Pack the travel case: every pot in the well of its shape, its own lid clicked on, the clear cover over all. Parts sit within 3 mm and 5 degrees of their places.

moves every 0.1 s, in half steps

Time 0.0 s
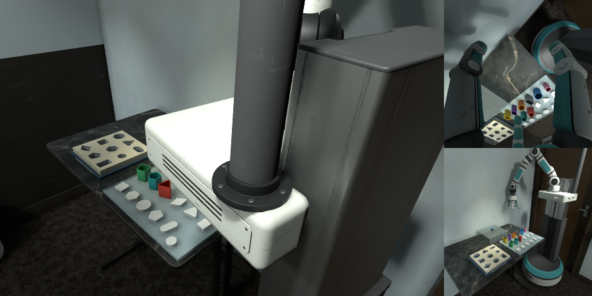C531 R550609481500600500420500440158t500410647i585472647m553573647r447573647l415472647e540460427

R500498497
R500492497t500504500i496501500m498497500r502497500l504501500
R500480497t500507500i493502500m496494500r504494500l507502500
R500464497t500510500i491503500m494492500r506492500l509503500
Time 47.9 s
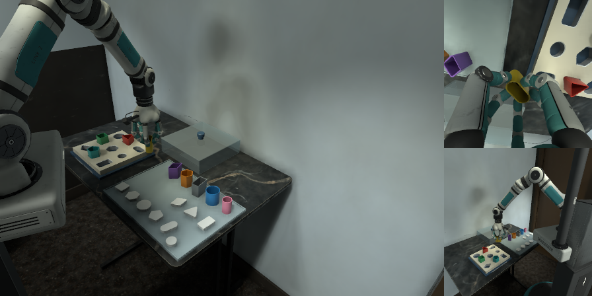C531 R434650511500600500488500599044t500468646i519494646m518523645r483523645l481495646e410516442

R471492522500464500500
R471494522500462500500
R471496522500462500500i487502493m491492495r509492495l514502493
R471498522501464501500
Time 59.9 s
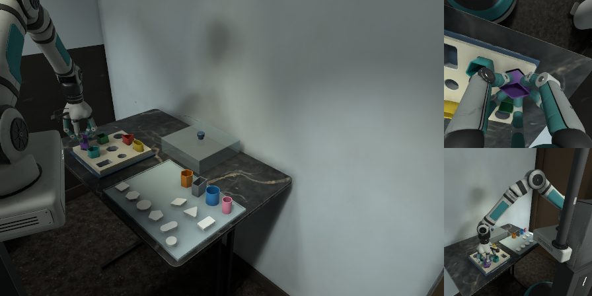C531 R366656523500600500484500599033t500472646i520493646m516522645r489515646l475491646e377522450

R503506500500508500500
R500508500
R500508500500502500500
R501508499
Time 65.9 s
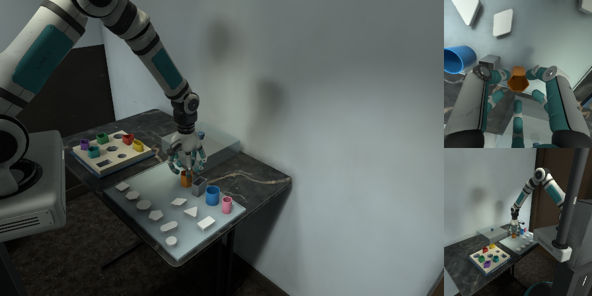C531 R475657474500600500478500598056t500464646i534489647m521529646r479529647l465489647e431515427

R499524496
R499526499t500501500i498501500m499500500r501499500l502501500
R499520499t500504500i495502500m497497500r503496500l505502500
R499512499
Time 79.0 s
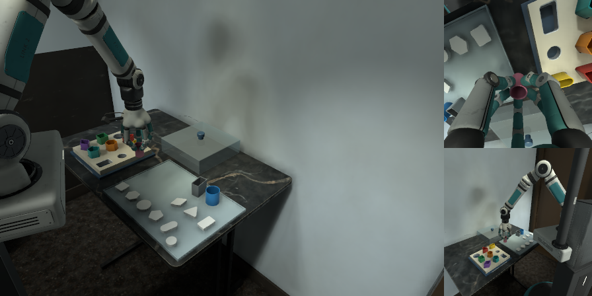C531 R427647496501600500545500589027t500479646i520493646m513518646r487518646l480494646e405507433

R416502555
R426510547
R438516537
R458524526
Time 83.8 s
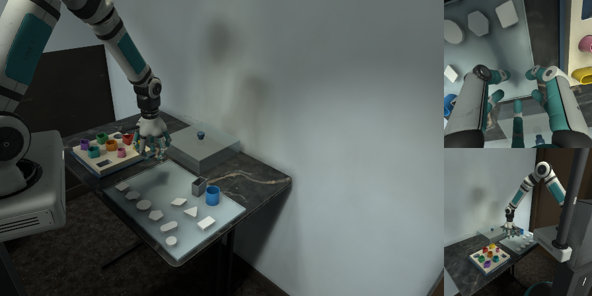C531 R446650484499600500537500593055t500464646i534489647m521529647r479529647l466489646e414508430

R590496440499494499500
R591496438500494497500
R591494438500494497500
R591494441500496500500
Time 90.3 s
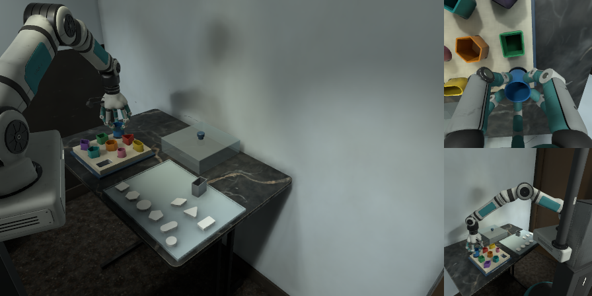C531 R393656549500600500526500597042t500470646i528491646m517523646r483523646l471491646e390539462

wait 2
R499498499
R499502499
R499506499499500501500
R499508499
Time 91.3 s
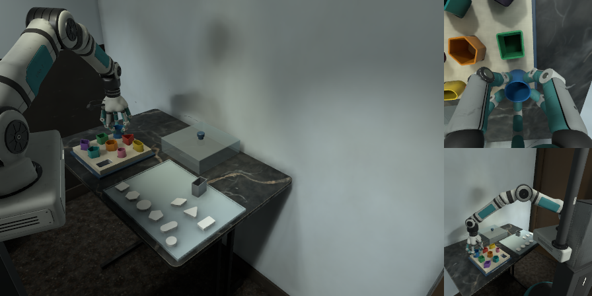C531 R393659549500600499526501597042t500470646i528491646m517523646r483523646l471491646e391542463

R500508497i487503494r508490495l512505495
R500510497
R500510497
R500508497
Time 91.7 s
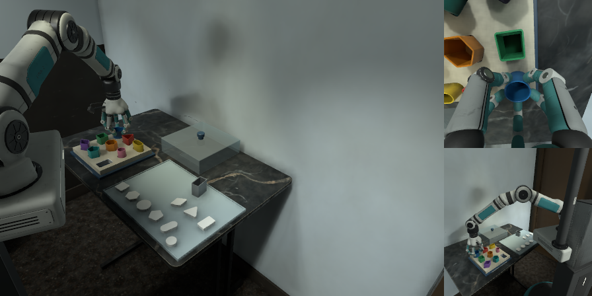C531 R393662549500600499526501597042t500470646i527490646m517523646r483524646l471491646e391543464

R499504499
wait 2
R500498497
hold
Rt500505499i494502498m496494498r504495498l506502498
R500500497t500501500i499500500m500499500r500499500l501500500
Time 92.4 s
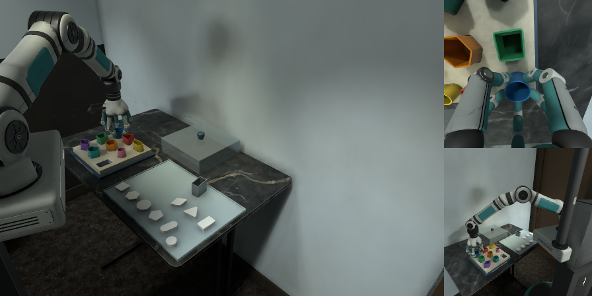C531 R393662550500600499526501597043t500470646i528490646m517523647r483524646l471491646e391544464

Rt500499500i501500500m500501500r500501500l499500500
Rm500501500r500501500
Rt500499499i500500499r499501499l499500499
Ri501500500m501501500r499501500l499500500
R500488497t500497500i503499500m502503499r498503500l497499500
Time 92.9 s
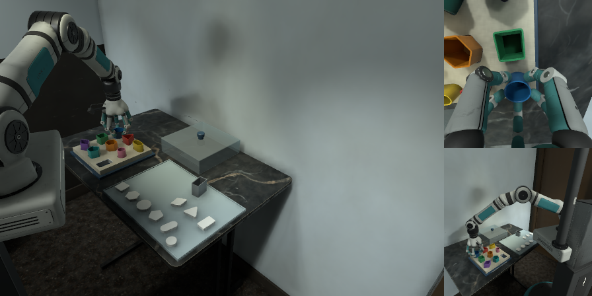C531 R393663550500600499526501597047t500468646i529490646m518525647r482525646l469490646e391544464

R499466496i503499500r498502500
R507450490503500500500i503499500m502503500r498502500
R520450480
R538462461t500496500i504499500m503504500r498503500l497499500
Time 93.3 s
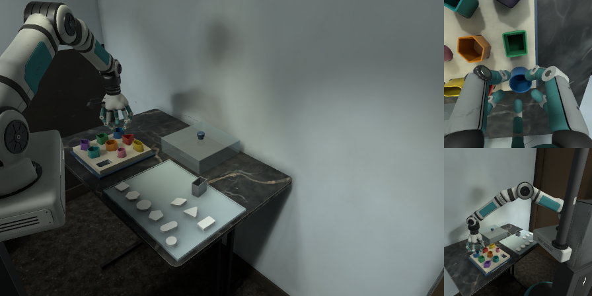C531 R395655548500600501526500597053t500465646i533489646m520528647r479528646l467489646e392537461

R557474444i504499500m503504500r498504500l496498500
R571484433r498503500
R577490427t500498500i502500500
R577494424
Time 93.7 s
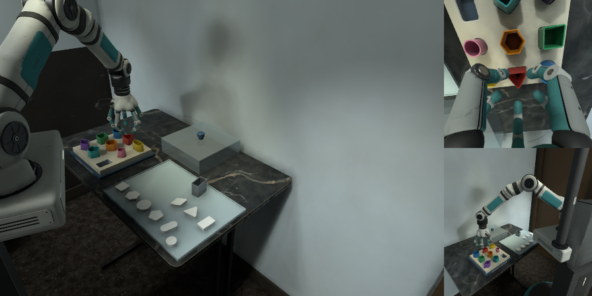C531 R409651535499600501526499597061t500462646i536488646m523531647r477531646l463488646e398526453

R576494426
R576494426
R577496427499502499500
R578496426
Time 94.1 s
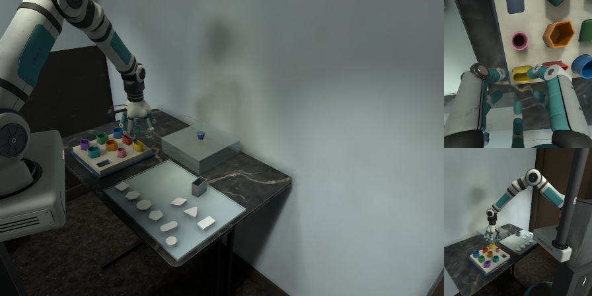C531 R426650519499600501526500596062t500461646i537488646m523532647r477531646l463488646e406519446

R577496427
R576494426
R576496426
R577494424
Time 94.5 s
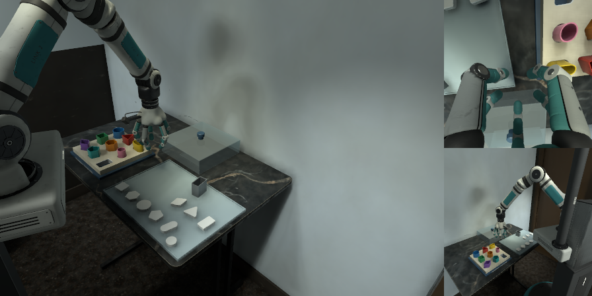C531 R442650504499600501527500596062t500461646i537488646m523532647r477531646l463488646e413514438

R577496424
R576494426
R576496426
R577496427
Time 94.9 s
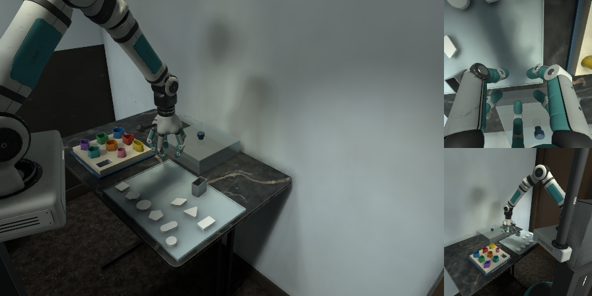C531 R459649488499600500527500596062t500461646i537488646m523532647r477531646l463488646e421511430

R577496427
R574496427
R573498429
R567502434
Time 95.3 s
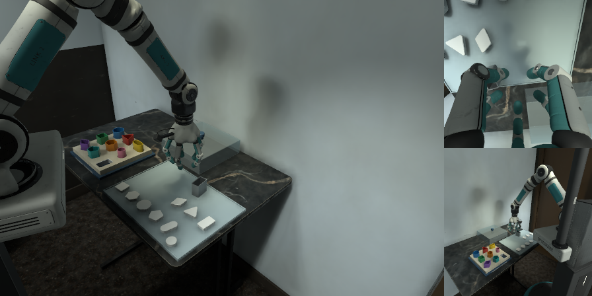C531 R476649473499600500527500596062t500461646i537488646m523532647r477531646l463488646e428510423

R559510443
R543518456
R528526471
R513526484
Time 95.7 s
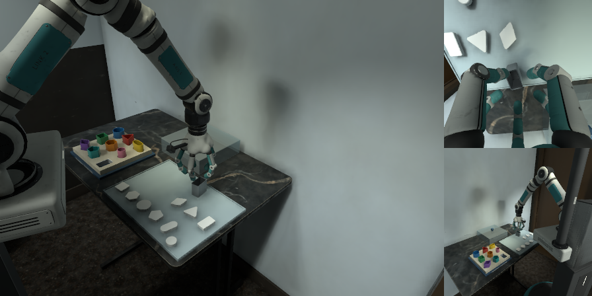C531 R486653464499600500527500596062t500461646i537488646m523532647r477531646l463488646e435513421

R504520493
R500510497
R499504499
hold
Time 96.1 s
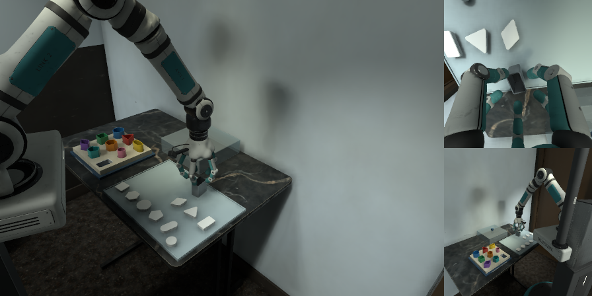C531 R486656463500600500527500596062t500461646i537488646m523532647r477531646l463488646e436515422

hold
hold
R500508497
R497518497500502500500
R497524497
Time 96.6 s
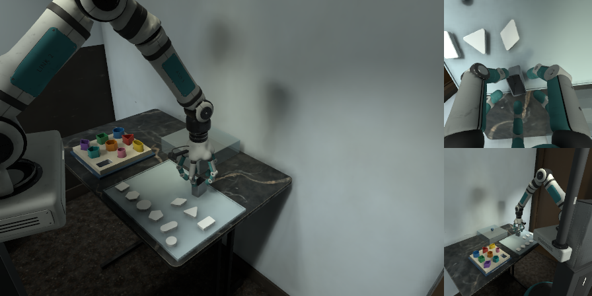C531 R486659463500600500527500596062t500461646i537488646m523532647r477531646l463488646e437516422

R499524499i499500500m499499500r501499500l501501500
R500520497t500504500i496501500m497496500r503496500l504502500
R500512497
R500504497i496502500m497496500r503496500l504501500
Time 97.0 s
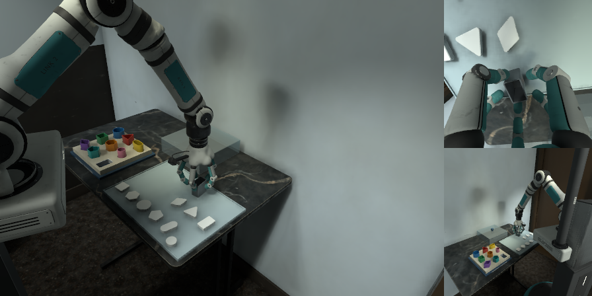C531 R486663463500600500528500596056t500464646i534489646m521529647r479529646l466489646e439519424

Rt500504500i496502500m497496500r503496500l504501500
Ri496501500m497496500r503496500l504501500
Rt500499500i496501500m497496500r499500500l504501500
R499500499t500498500i496501500m497496500r499500500l504501500
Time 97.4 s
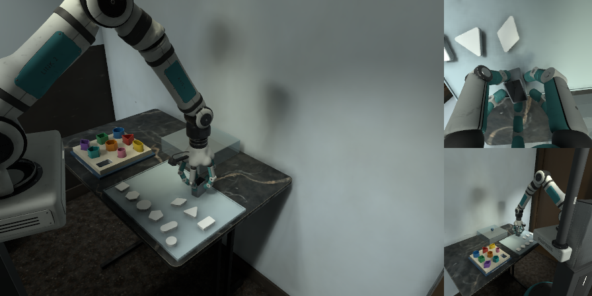C531 R486663463500600500528500596049t500465647i530490646m518524647r481527647l470490646e439519424

Ri496501500m497496500l504501500
Ri496501500m497496500l504501500
Ri496501500m497496500l504501500
Ri496502500m497496500l504502500
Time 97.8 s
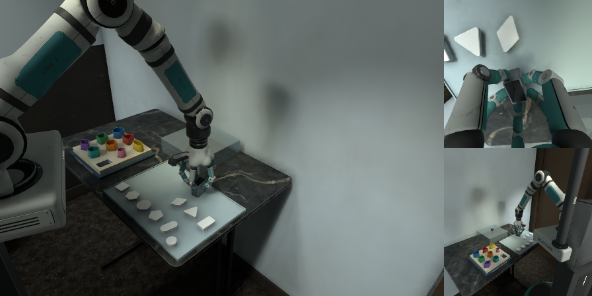C531 R486663463500600500528500596047t500464646i525492646m515520647r480527647l475491646e439519424

Ri496502500m497496500l504502500
Ri495502500m499500500l499500500
R499494499i495501500l499500500
R496478499t500501500i498500499m497497498r502498499l503501499
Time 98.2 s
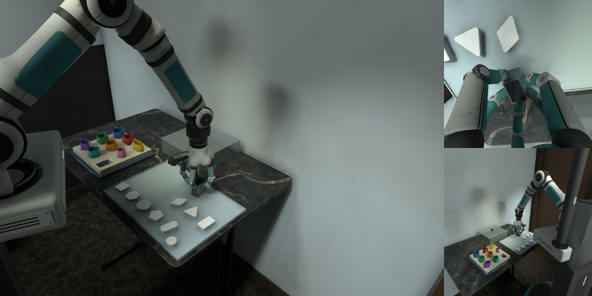C531 R486663463500600500528500596046t500464646i521493647m514519647r480527647l474492647e439519424

R487462502501502499500t500505498i494502496m494492496r505493497l510503496
R465456510t500509497i489504494m491488493r508489495l515505494
R439462519500504500500t500509497i488504494m491488493r509489495l516505493
R418472526
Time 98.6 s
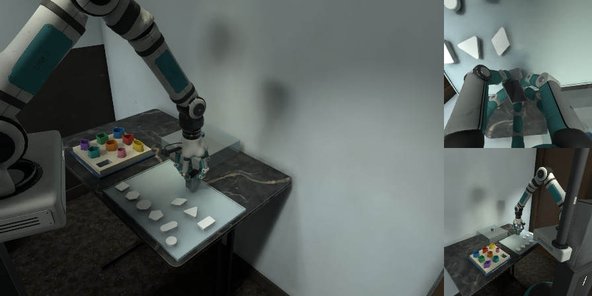C531 R479655466501600500529499596041t500465646i519494645m512516646r482525646l476492647e432512422

R406482531499504501500
R400488534500506500500i489502494m490490493r507490495
R400490534
R400490534501504501500
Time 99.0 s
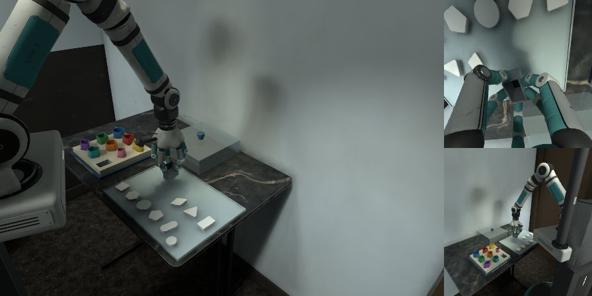C531 R458653473501600500533500595041t500465646i519494645m513516646r482525646l476492647e421508425

R400490534500504503500
R400490534500506503500
R400490534501506501500i490502495m490491493r506489495
R400490534501504501500
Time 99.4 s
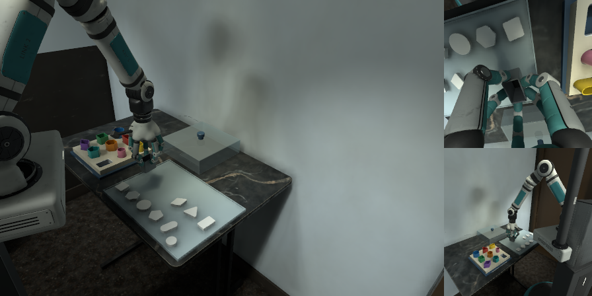C531 R437651481501600500537500593041t500465646i519494645m512516646r482525646l476492647e411505428

R397490534501504501500
R399490535501506501500
R400490534
R403492534499504501500t500509497i490501496m490491494r507490495l515506492
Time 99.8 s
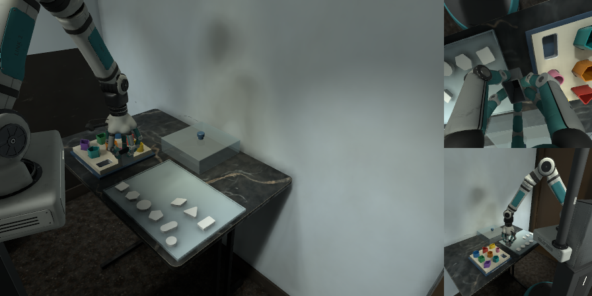C531 R415649488501600500540500592041t500465646i519494645m512516646r481524646l476491647e400504430

R407494532499506501500
R417502528501504501500
R431510522501504501500
R452520515
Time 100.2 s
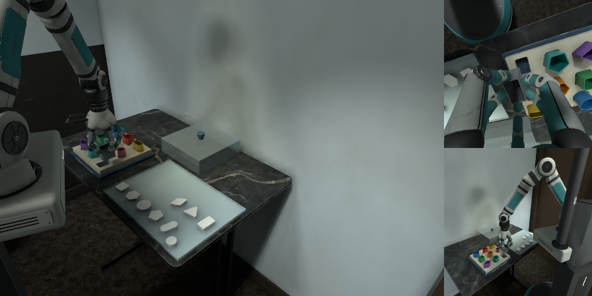C531 R397650495501600500543500590041t500465646i519494646m512516646r482525646l476492647e392506433

R472526509
R487524504
R496516499i490500495
R500508497
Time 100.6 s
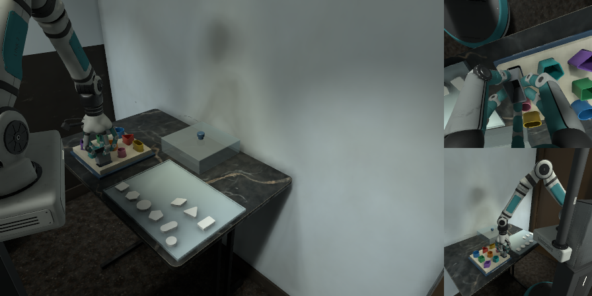C531 R393655496500600499543500590041t500465646i519494646m512516646r482525646l476492647e391509438

hold
hold
hold
R500500500500502500500
R501504501497506497500
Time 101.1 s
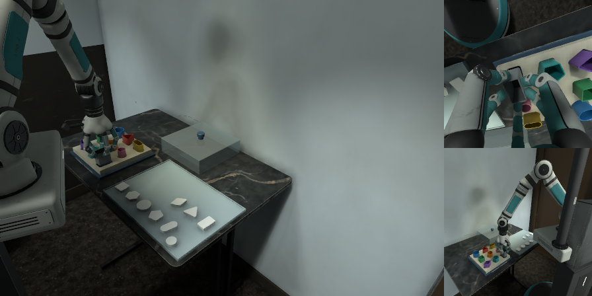C531 R393656496500600500544500590041t500465646i519494646m512516646r482525646l476492647e391509438

R501506501494506497500
R500508500
R500508500i490499496m489492493r506489495l516506492
R500508497
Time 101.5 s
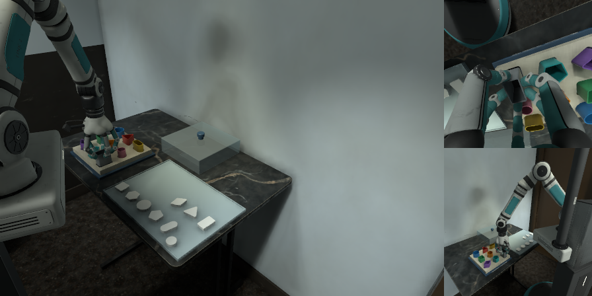C531 R394658497501600497546502589041t500465646i519494646m512516646r482525646l476492647e390511440

R500508497
R500508497
R500508500
R501508499
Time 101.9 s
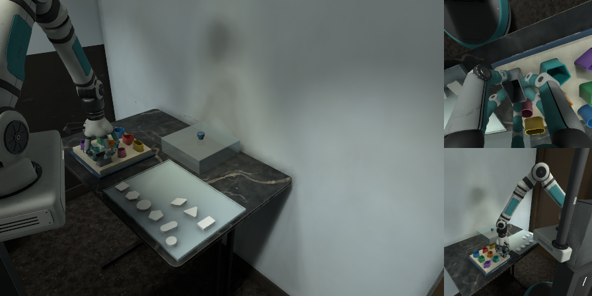C531 R394660497501600497546502589041t500465646i519494646m512516646r481524646l476492647e391512442

R500508497
R500508497
R499508499
R500508497
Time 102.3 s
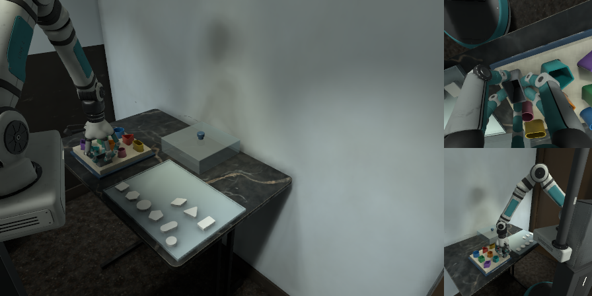C531 R394662497501600497546502589041t500465646i519494646m512516646r481524646l476492647e391513443

R500504497
hold
hold
R500500497t500505498i495499498m494496497r503495498l508503496
R500502497t500501500i499500500m500499500r500499500l501500500
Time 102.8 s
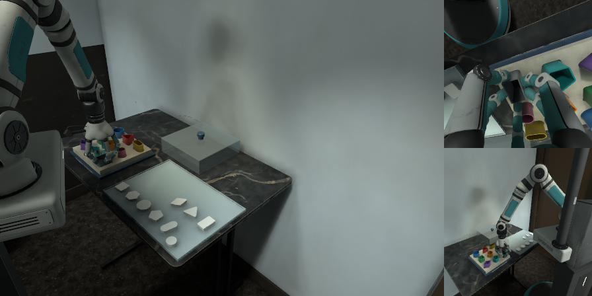C531 R394663497501600497546502589041t500465646i519494646m512516646r481525646l475492647e391514443

Rt500499500i501500500m500501500r500501500l499500500
Rt500499500m500501500
Rt500499500i501499500m500501500r500501500
R500498497t500499500i501499500m500501500r499501500l499500500
R500478497503498500500t500495500i505497500m503505500r497504500l495498500
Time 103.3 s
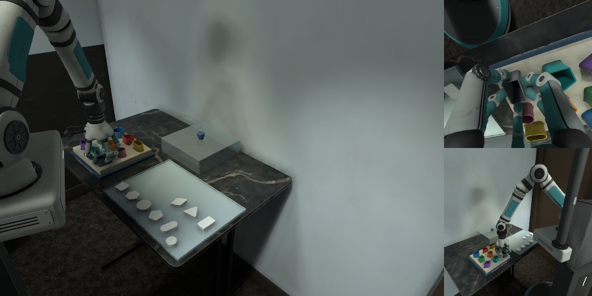C531 R394663497501600497546502589045t500463646i521494646m513517647r480527646l474491647e391514443

R501460496504496501500t500492500i513495500m508511499r495507500l488496499
R510454484504490501500t500494500i514495500m509512500r496505500
R522462471503482503500i512496500m508511500r498502500
R536476452501474501500t500501500l497499500
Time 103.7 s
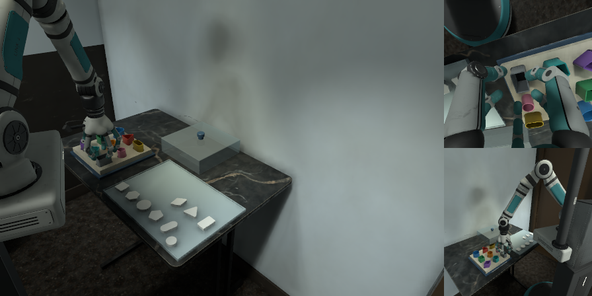C531 R396655494500600500539500592064t500456646i534488646m522529646r476532646l463488646e392508436

R549490436500468500500i500501500m499500500r501499500l501501500
R554500427500466500500t500504500r503497500l504502500
R556506426500466500500t500504500
R554510427500464500500t500504500
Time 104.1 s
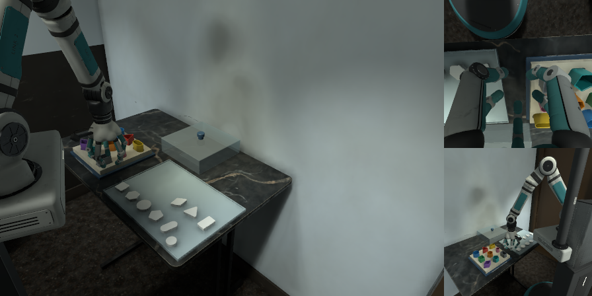C531 R407654479500600500516500599060t500460646i534489646m521529646r478530646l465489646e397503429

R554514430499464499500t500504500
R549518436499468499500t500501500i499500500m499498500r501498500l502500500
R539524446499472499500t500504499i493502498m496494498r504494498l507502498
R526530462501478499500t500502500i500500501m501500500r500500501l500500501
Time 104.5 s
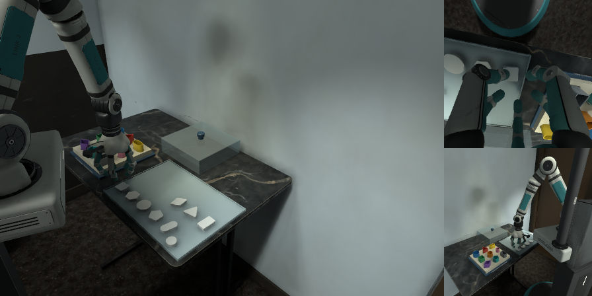C531 R417658466500600500492500600053t500463646i532490646m520527646r480527646l468490646e404503427

R517532477501484499500t500502499i498500499m499498499r502498499l503501499
R508524489499492499500t500500501i503499501m502503501r498503501l497499501
R501516496499496499500
R499508499l497499501
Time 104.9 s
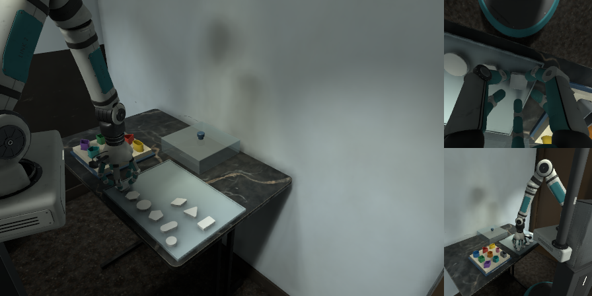C531 R420664464500600500484500599053t500465646i533489646m520528646r480528646l468490646e407506430

hold
hold
hold
R500508497
